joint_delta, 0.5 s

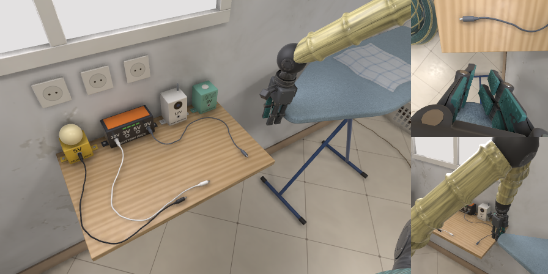R joints 169 42 -23 119 -51 -42 134, 522 -569 112, 2 1 -100, 78 -62 1, 25. Torso joints 508. Camera 314 155 752, 38 -57 -73, -80 -60 6

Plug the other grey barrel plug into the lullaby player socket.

R498498501500499501499501
